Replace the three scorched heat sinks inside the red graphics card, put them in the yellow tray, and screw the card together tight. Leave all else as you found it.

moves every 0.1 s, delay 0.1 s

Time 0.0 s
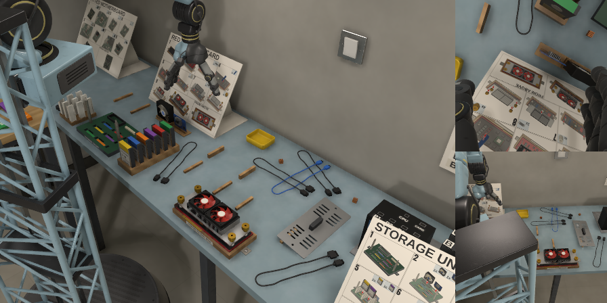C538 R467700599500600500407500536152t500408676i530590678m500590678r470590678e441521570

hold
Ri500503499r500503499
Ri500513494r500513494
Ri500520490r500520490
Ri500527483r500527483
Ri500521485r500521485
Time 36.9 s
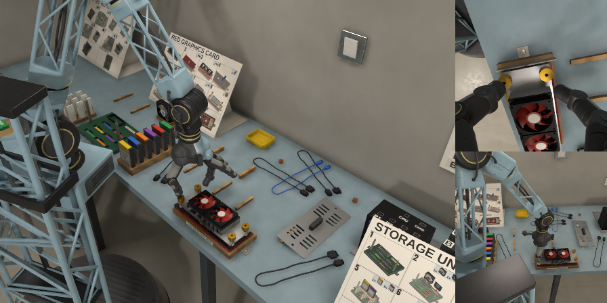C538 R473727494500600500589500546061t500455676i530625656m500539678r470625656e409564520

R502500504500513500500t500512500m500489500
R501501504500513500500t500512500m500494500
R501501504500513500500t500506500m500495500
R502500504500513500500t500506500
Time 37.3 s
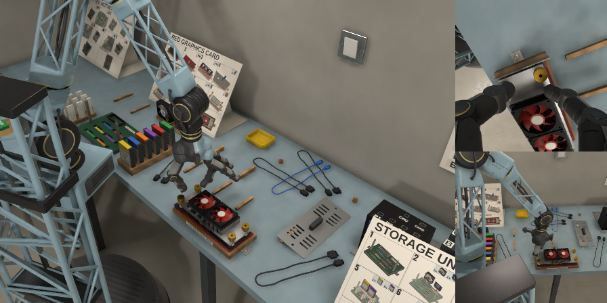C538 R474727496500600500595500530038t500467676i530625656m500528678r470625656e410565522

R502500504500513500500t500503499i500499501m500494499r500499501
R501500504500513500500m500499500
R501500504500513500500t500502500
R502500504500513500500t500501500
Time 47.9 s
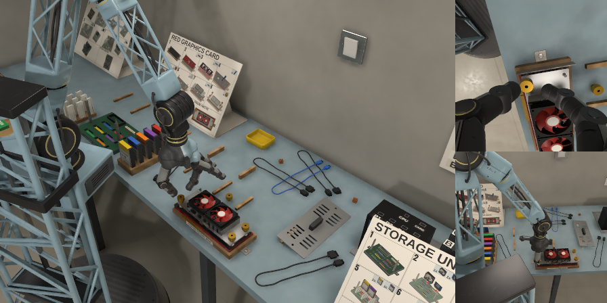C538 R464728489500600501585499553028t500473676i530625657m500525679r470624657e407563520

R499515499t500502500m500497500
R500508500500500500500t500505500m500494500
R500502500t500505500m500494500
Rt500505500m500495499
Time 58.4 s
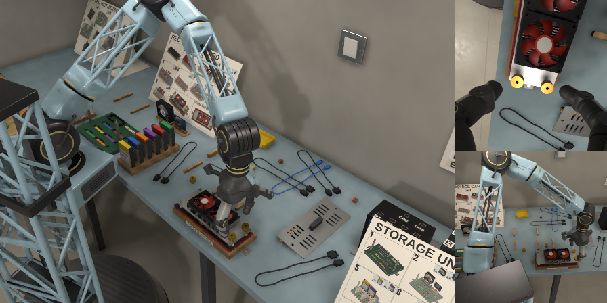C538 R505724456500600500558500581081t500447676i530624657m500551678r470625656e454599545

R504500519500497500500 B498500481
R504500520500496500500e493500511 B498500481
R504500519501496500500e493500511 B498500480
R504500520500496500500e492499511 B498500479
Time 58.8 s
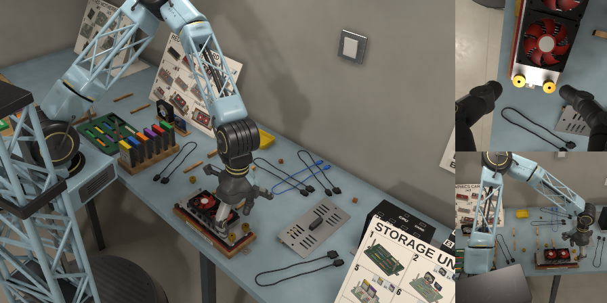C538 R505724456500600500558500581081t500447676i530624657m500551678r470625656e454599544

R504500520500496500500e491498511 B498500478
R505499522500496500500e491498511 B498500478
R505500523500496500500e490499512 B498500477
R504500523500496500500e490498512 B498500477
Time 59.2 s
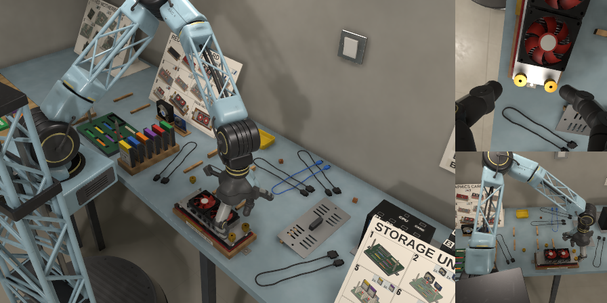C538 R505724455500600500559501581081t500447676i530624657m500551678r470625656e454598542

R504500523501495500500e490498512 B498500476
R505500524501495500500e490498512 B498500476
R505500525500496500500e489498513 B498500475
R505500525500496500500e489498514 B498500475
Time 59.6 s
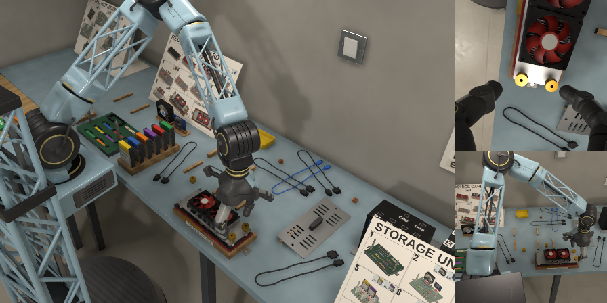C538 R505724454499600500559500581081t500447676i530624657m500551678r470625656e453598541

R505500525500495500500e489498513 B497500475
R506500526500495500500e489498513 B497500475
R505500526501495500500e489498514 B498500475
R505500527501495500500e489498514 B498500474
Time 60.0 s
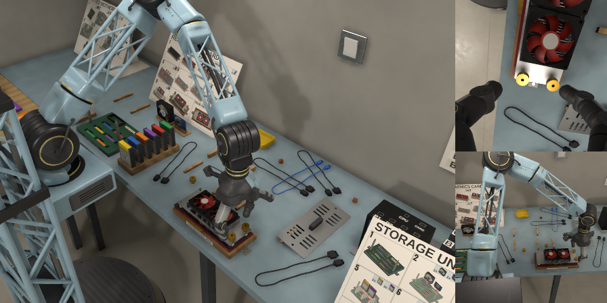C538 R505724454500600500560500580081t500447676i530624657m500551678r470625656e452597540

R506500526500495500500e489498514 B498500474
R505499526500495500500e489498513 B497500474
R506500527500495500500e489498513 B497500474
R506500527500495500500e488498513 B498500474
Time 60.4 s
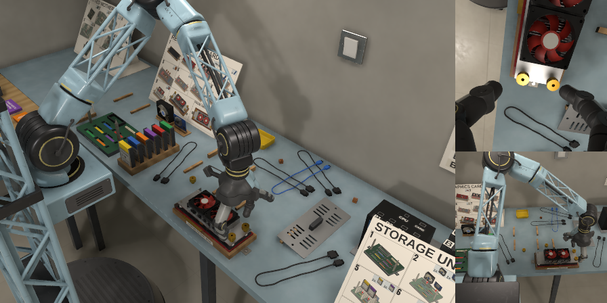C538 R505724454499600500560501580081t500447676i530624657m500551678r470625656e452596538

R506500527500495500500e489498513 B498500475
R505500527501494500500e489498513 B497500475
R505500526501495500500e489498513 B497500474
R505500526500495500500e489498513 B498500474
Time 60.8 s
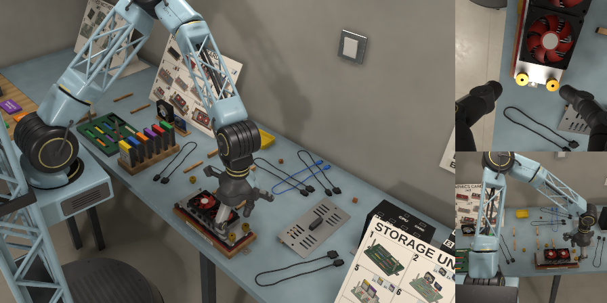C538 R505724453499600500560500580081t500447676i530624657m500551678r470625656e451595537

R506500527500495500500e489498514 B498500475
R505500527500495500500e489498513 B498500476
R505500525500495500500e489499512 B498500476
R506500525500495500500e489499512 B498500476
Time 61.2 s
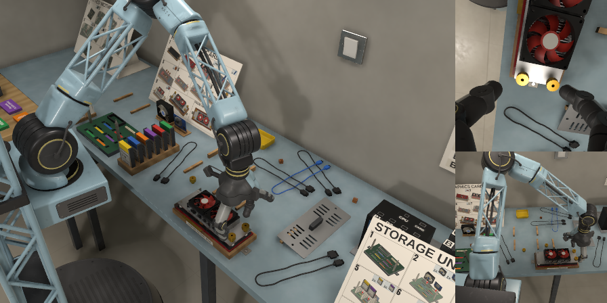C538 R505724454499600500559501580081t500447676i530624657m500551678r470625656e450595536

R505500525501495500500e490499512 B497500476
R505500525501495499500e490498512 B497500477
R505500524500496499500 B498500478
R505500524500496500500 B498500478
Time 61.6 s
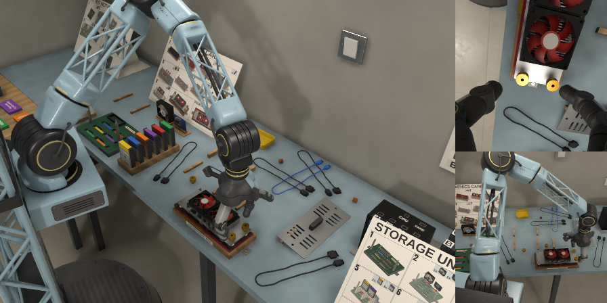C538 R505724454500600500559500580081t500447676i530624657m500551678r470625656e448594535

R505500523500495500500 B498500478
R505499522500495500500 B498500479
R505500523500496500500e491500511 B498500480
R505500523501496500500e492501512 B498500481
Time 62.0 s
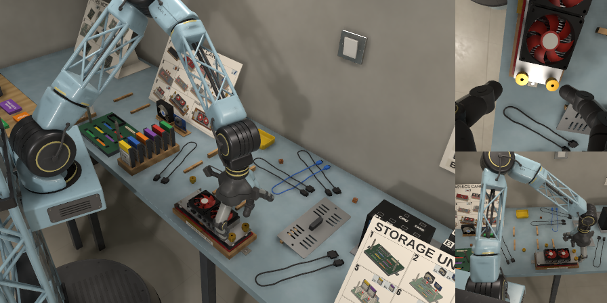C538 R506724454500600500559500581081t500447676i530624657m500551678r470625656e447594534

R504500521501496500500e492500510 B498500482
R504500519500496500500 B499500482
R503500519500496500500 B499500483
R504500519500497500500 B499500484
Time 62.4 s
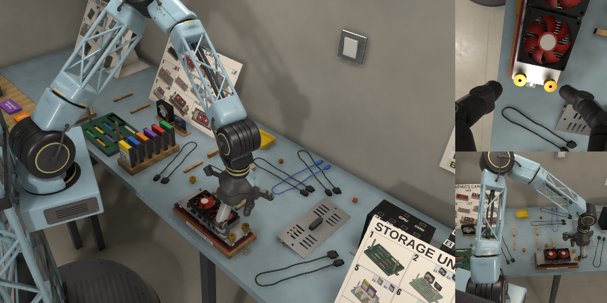C538 R506724455500600500559500581081t500447676i530624657m500551678r470625656e446594534

R503500518500497500500 B498500485
R503500517500497500500 B498500485
R503500515501497500500e495500508 B499500486
R503499515501497500500 B499500488
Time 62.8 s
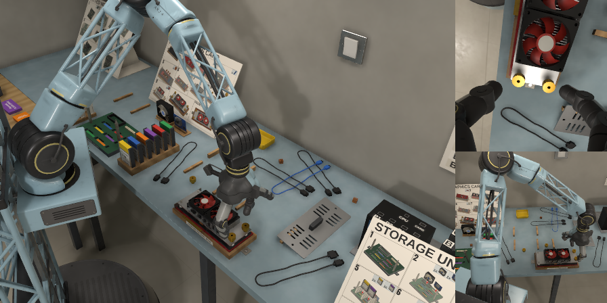C538 R506724456500600500559500581081t500447676i530624657m500551678r470625656e445593533

R503500515500497500500 B499500489
R502500513500497500500 B499500489
R502500512500498500500 B499500490
R502500510500498500500 B499500492
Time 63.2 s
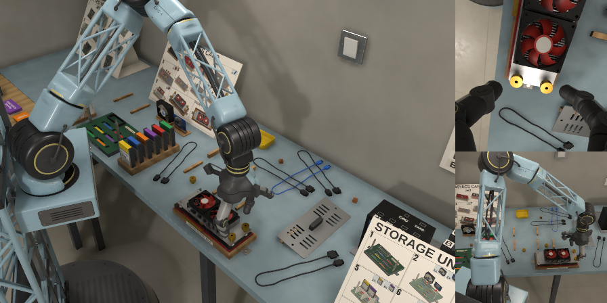C538 R506724457500600500558500582081t500447676i530624657m500551678r470625656e444592532

R501499510500498500500 B499500493
R502500509500498500500 B499500493
R502500508e498502506 B500500494
R501500507500499500500 B500500496
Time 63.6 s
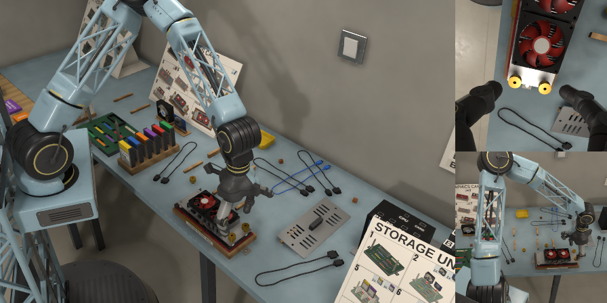C538 R506724457500600500557500582081t500447676i530624657m500551678r470625656e443592532

R501500506 B500500497
R500500505500499500500
R500500503 B500500499
R500500503500499500500
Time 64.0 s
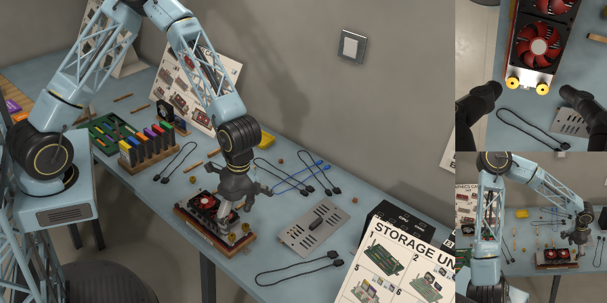C538 R506724459500600500557500582081t500447676i530624657m500551678r470625656e443592533

R500500502
R501500502
hold
R500500500
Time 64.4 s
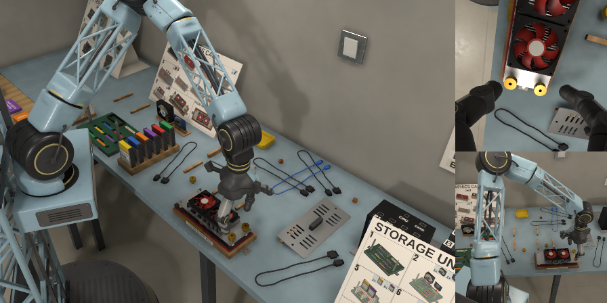C538 R506724460500600500556500583081t500447676i530624657m500551678r470625656e442592534

hold
hold
hold
Re498495494
Re495487484
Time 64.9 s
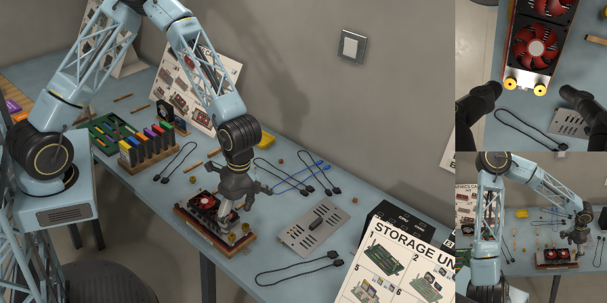C538 R506724460500600500556500583081t500447676i530624657m500551678r470625656e442591533

Re493482477
Re492482475
Re492483475
Re493485476
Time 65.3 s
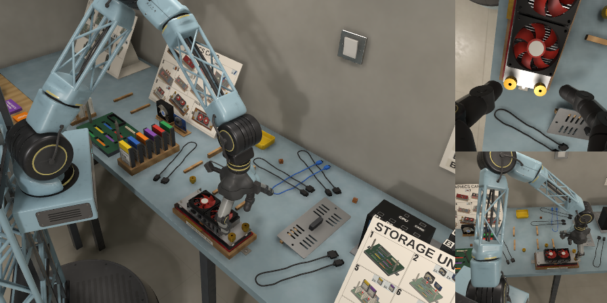C538 R506725460500600500557500582081t500447676i530624657m500551678r470625656e439584523

Re493486476
Re494487477
Re494488477
Re494489478
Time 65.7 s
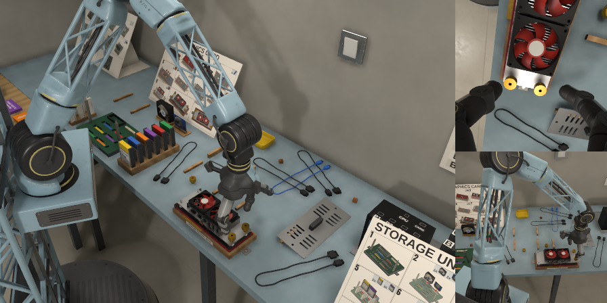C538 R506724460500600500557500582081t500447676i530624657m500551678r470625656e437580515

Re494491478
Re495491479
Re495492479
Re495493480
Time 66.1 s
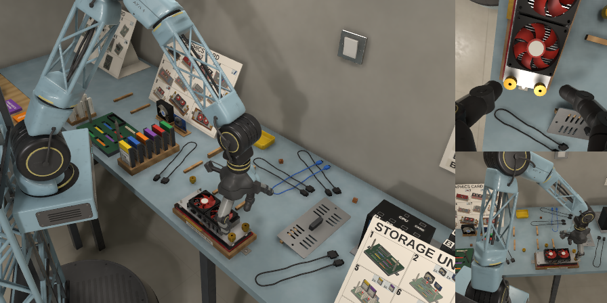C538 R506725459499600500557500582081t500447676i530624657m500551678r470625656e435576506

Re495494481
R500499501e496494481
Re496494481
Re496495482
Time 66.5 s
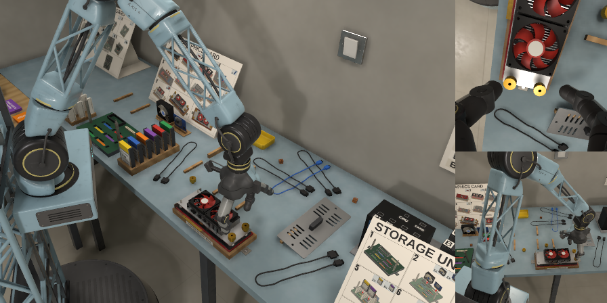C538 R506724460500600500557500582081t500447676i530624657m500551678r470625656e433573496

Re496496482
Re497496482
Re497496483
Re497497484
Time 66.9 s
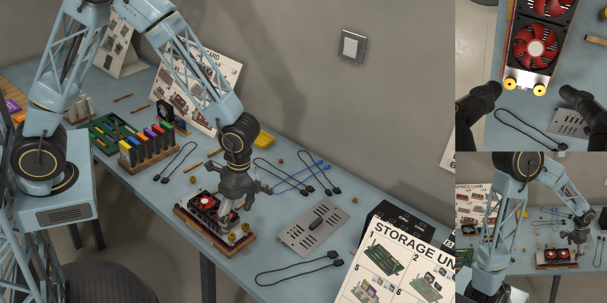C538 R506724460499600500557501582081t500447676i530624657m500551678r470625656e432571489

hold
hold
hold
R504503494500504500500
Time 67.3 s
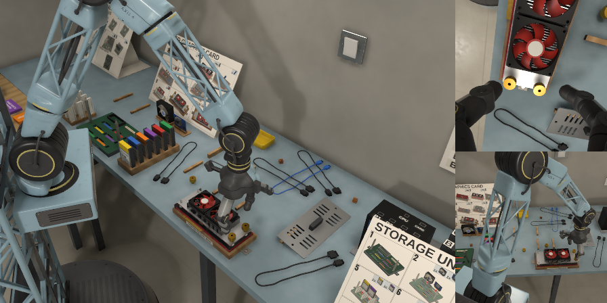C538 R506724460499600500557500582081t500447676i530624657m500551678r470625656e431571486

R507507488500509499500
R509513485500513499500
R509516485500513500500
R506516490500508500500
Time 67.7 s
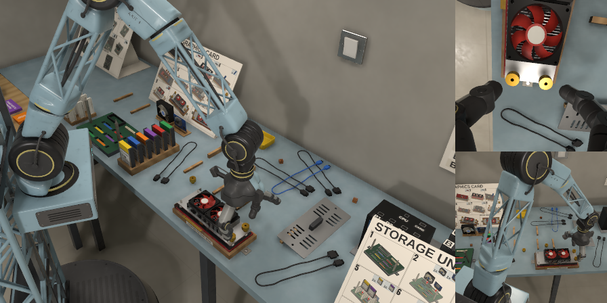C538 R509728455500600500568500574081t500447676i530624657m500551678r470625656e435573486

R502514495
R497508495500501499500
R495503493
R496500494
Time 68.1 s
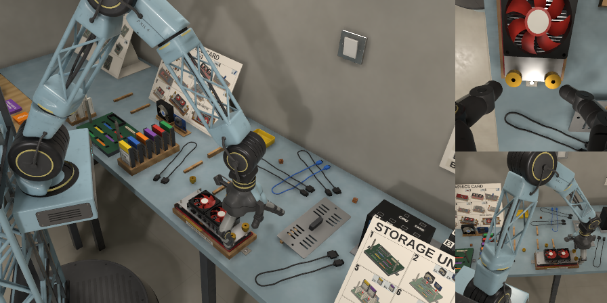C538 R509733451500600500572500570081t500447676i530624657m500551678r470625656e440576484

hold
R500500500
hold
R499500500
R496501501
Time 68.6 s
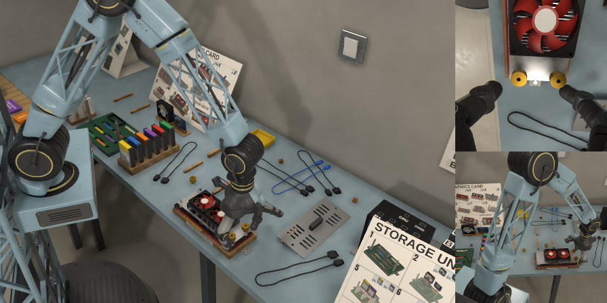C538 R509733451500600500571500570081t500447676i530624657m500551678r470625656e440576484

R492501503
R489500507
R485500510
R480500508m500495500
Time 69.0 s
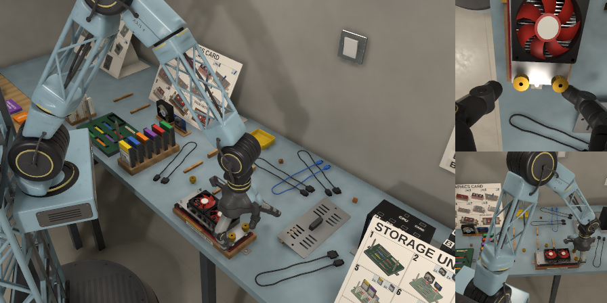C538 R507733452501600500572499569086t500447676i530624657m500556678r470625656e438575484

R481500505m500491500
R500500514m500488500
R521500525m500486500
R524501518m500493500
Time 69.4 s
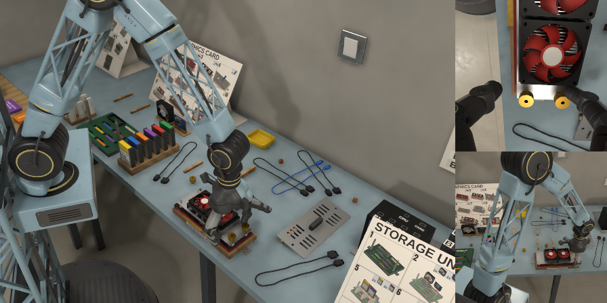C538 R503733458501600500572499570081t500447676i530624657m500552678r470625656e437574487

R515500502m500501500
R512499490
R517500489m500503500
R523500493t500507500m500502500
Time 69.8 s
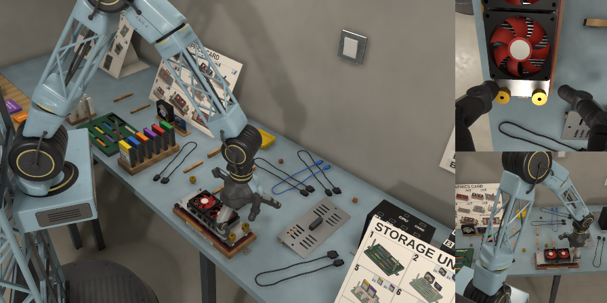C538 R509734459500600500572500569087t500439675i530624657m500550678r470625656e440576487

R522499495t500511500
R499499485t500515501
R473500472t500515500
R471499480t500508500
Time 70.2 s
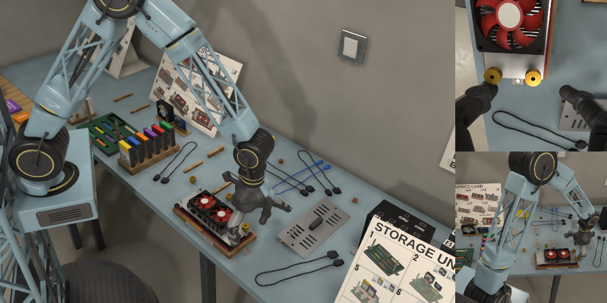C538 R512734453500600500571500570081t500447676i530624657m500551678r470625656e441576484

R485499500t500499500
R492501513t500496500
R486500514
R481500508m500495500
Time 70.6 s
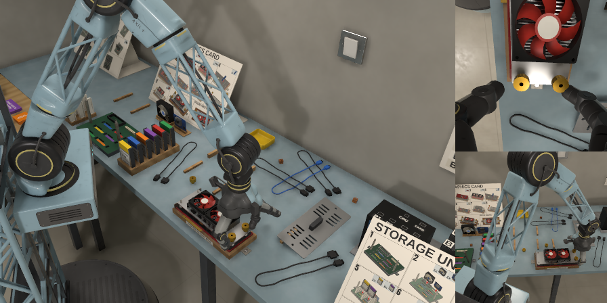C538 R506733453501600500572499569086t500448676i530624657m500557678r470625656e437574484

R481501505m500491500
R501500514t500499500m500488500
R521500524m500487500e510507517
R524500519m500494500
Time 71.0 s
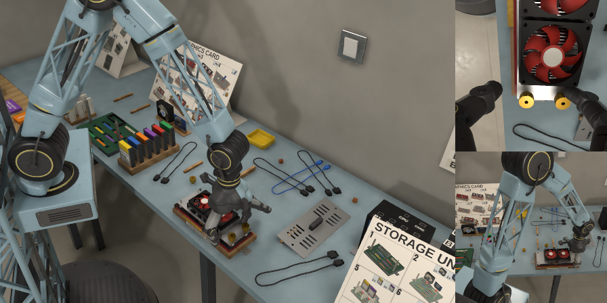C538 R503733458501600500572499570081t500447676i530624657m500551678r470625656e437574487

R515500503m500501500
R512499491
R518500489m500503500
R523500493t500507500
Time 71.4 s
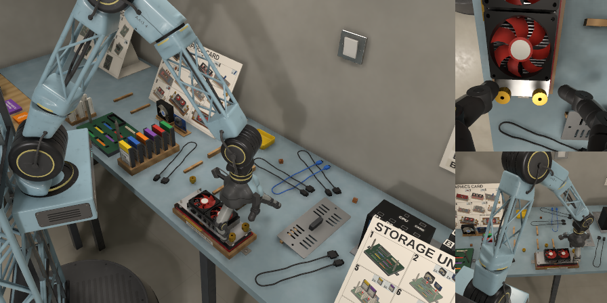C538 R509733459500600500572500569085t500441676i530624657m500550678r470625656e439576488

R522499496t500511501
R499499485t500514501
R473500473t500515500
R471499480t500508500
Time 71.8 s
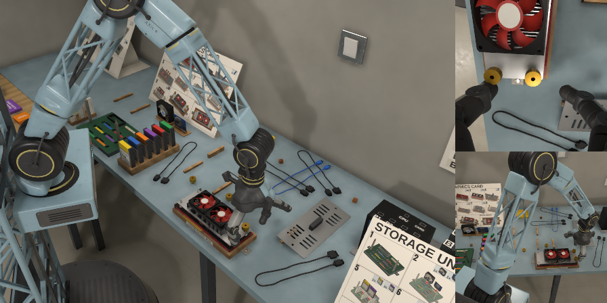C538 R514734455500600500571500570084t500444676i530624657m500551678r470625656e443578486

R486499500t500499500
R492501513t500496500
R486500513
R480500507m500495501
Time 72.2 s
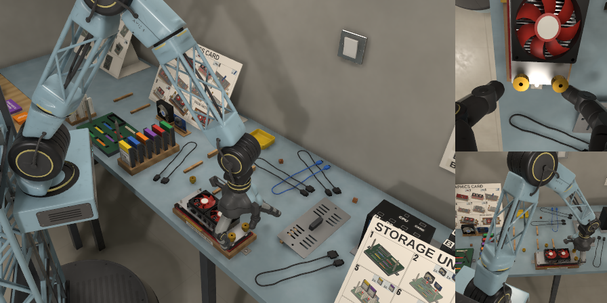C538 R506733453501600500572499570086t500448676i530624657m500557678r470625656e437574484

R482501505m500491501
R501500515t500499500m500487500
R521500525m500486500
R524500518m500493500
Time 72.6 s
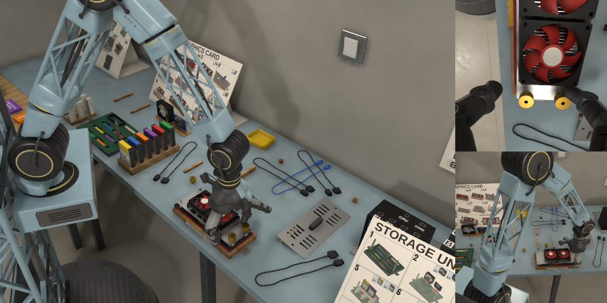C538 R503733458501600500572499570081t500447676i530624657m500551678r470625656e436574487

R515500502m500501500
R512499491m500503500
R517500489m500504500
R523500493t500506500e513508501
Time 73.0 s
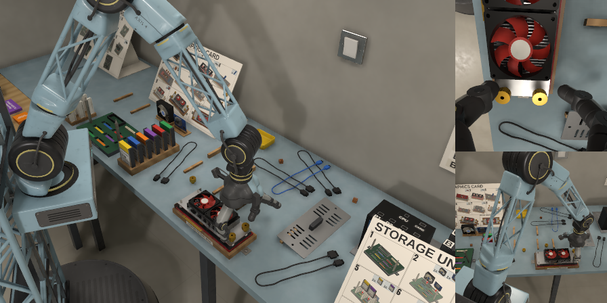C538 R509733459500600500572500569085t500441676i530624657m500549678r470625656e439576487

R523500497t500511500
R501500489t500514500
R477500478t500515500
R476499480t500510500
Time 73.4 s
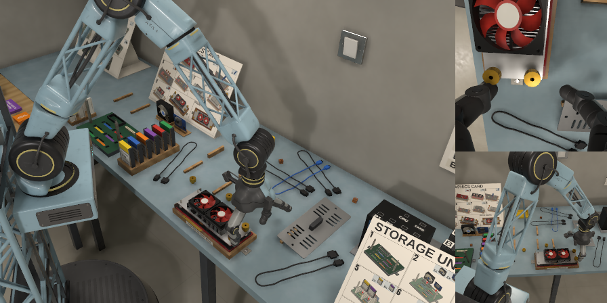C538 R513734454500600500571500570082t500446676i530624657m500551678r470625656e441577485

R491499492t500501500
Rt500496500
R500500500t500495500
hold
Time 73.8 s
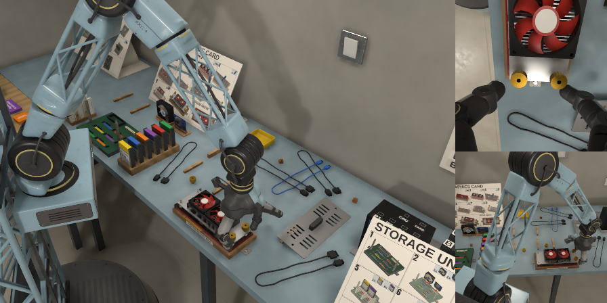C538 R509733451501600500571500570079t500449676i530624657m500551678r470625656e440576483

hold
R496500501
R492500503
R489500507
